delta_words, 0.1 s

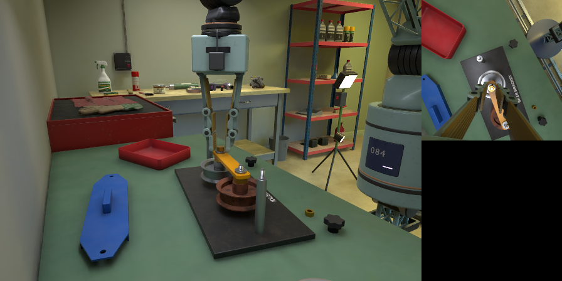R 24 189 658, 0 100 0, 98 0 -21, 26. Camera 314, 0 28 96, 100 0 0

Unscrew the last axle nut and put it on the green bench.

R right 0 cw 21
